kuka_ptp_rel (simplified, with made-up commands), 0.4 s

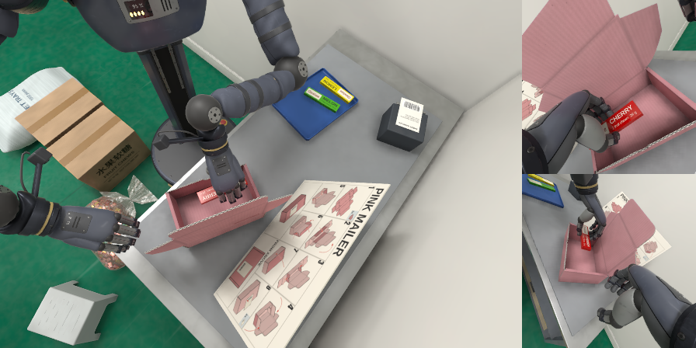R joints 41 61 -39 105 89 -63 -27, 518 -253 1016, 4 7 -100, 55 83 9, 40, tips 15 19 124, 21 74 125, 4 74 125, -13 75 122, -27 77 109. L joints 48 13 -62 106 17 -97 61, 516 -12 969, 0 1 -100, -100 6 0, 28, tips 15 -24 124, 21 -67 125, 4 -67 125, -13 -67 122, -27 -64 109. Torso joints 768. Camera 716 -47 1617, -28 21 -94, 44 90 7

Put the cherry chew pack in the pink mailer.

R: GRIP(39.9)
L: PTP_REL {A1 -3.31, A2 -3.21, A3 -4.35, A4 -10.92, A5 -5.03, A6 10.18, A7 1.82}
L: GRIP(13.6)
